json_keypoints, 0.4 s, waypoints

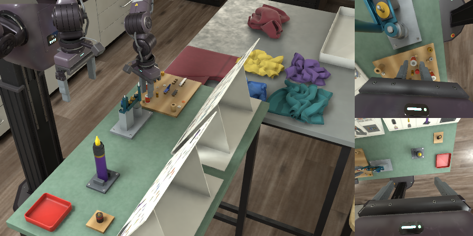R 441 -289 328, 0 0 -100, 0 -100 0, 110. L 431 90 57, -1 1 -100, -93 36 1, 30. Base. Camera 1134 -1083 1047, -34 69 -63, 90 44 0
{"right": {"points": [441.3, -289.1, 447.9, 441.2, -224.0, 327.9, 441.2, -354.0, 327.8]}, "left": {"points": [432.1, 88.9, 177.2, 407.9, 98.8, 57.4, 454.7, 80.5, 57.0]}, "base": [0.0, 0.0, 0.000]}

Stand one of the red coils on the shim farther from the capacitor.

{"right": {"points": [442.0, -289.1, 447.6, 441.9, -224.1, 327.7, 441.9, -354.1, 327.6]}, "left": {"points": [432.8, 89.5, 160.3, 408.5, 99.4, 40.4, 455.8, 80.9, 40.1]}, "base": [0.0, 0.1, 0.000]}
